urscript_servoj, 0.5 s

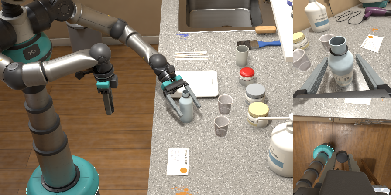R joints 93 2 -82 65 -91 98 -159, 459 63 206, 1 0 -100, 67 -74 1, 30. L joints 12 51 -17 87 -126 24 -2, 557 349 67, 88 -14 -44, -17 -99 -1, 73. Torso joints 347. Camera 1538 -603 1333, -60 46 -66, 66 75 -8
servoj([1.6192, 0.0348, -1.4392, 1.1343, -1.5923, 1.7084, -2.7747]) # right
rq_move(161) # right
servoj([0.2149, 0.8889, -0.2974, 1.5245, -2.2052, 0.4128, -0.0420]) # left
rq_move(24) # left
set_torso([0.347])

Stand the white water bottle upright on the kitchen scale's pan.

servoj([1.6190, 0.0344, -1.4390, 1.1334, -1.5920, 1.7084, -2.7752]) # right
rq_move(254) # right
servoj([0.2280, 0.8837, -0.3045, 1.5123, -2.2019, 0.4144, -0.0492]) # left
rq_move(161) # left
